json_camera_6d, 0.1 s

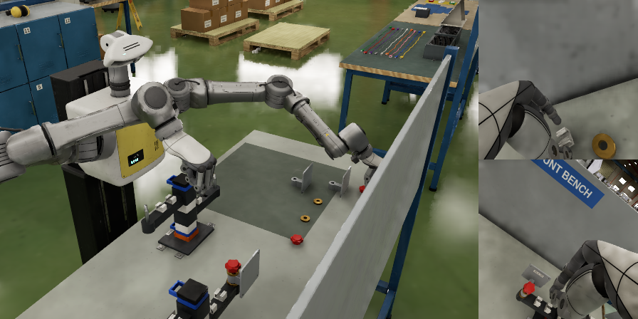R -92 72 1049, -1 87 50, 86 26 -44, 0, tips 19 48 128, 20 54 135, 7 48 71, -11 45 63. L 501 111 1632, 1 87 49, -99 -5 12, 22, tips 14 -24 134, 17 -78 135, 7 -47 80, -11 -43 71. Base. Camera 940, 1 -87 -50
{"right": {"position": [-0.092, 0.072, 1.049], "rotation": [0.510, -0.424, 0.748, 0.860, 0.260, -0.439], "gripper": 0.000, "thumb": [0.019, 0.048, 0.128], "index": [0.020, 0.054, 0.135], "middle": [0.007, 0.048, 0.071], "ring": [-0.011, 0.045, 0.063]}, "left": {"position": [0.501, 0.111, 1.632], "rotation": [-0.133, 0.491, -0.861, -0.991, -0.054, 0.122], "gripper": 0.022, "thumb": [0.014, -0.024, 0.134], "index": [0.017, -0.078, 0.135], "middle": [0.007, -0.047, 0.080], "ring": [-0.011, -0.043, 0.071]}, "base": [0.000, 0.000, 0.000]}

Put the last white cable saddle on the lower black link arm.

{"right": {"position": [-0.092, 0.072, 1.049], "rotation": [0.510, -0.424, 0.748, 0.860, 0.260, -0.439], "gripper": 0.000, "thumb": [0.026, 0.078, 0.108], "index": [0.029, 0.018, 0.110], "middle": [0.007, 0.048, 0.068], "ring": [-0.011, 0.046, 0.060]}, "left": {"position": [0.501, 0.119, 1.637], "rotation": [-0.132, 0.491, -0.861, -0.991, -0.052, 0.122], "gripper": 0.022, "thumb": [0.014, -0.023, 0.134], "index": [0.017, -0.078, 0.135], "middle": [0.007, -0.047, 0.080], "ring": [-0.011, -0.043, 0.070]}, "base": [0.000, 0.000, 0.000]}
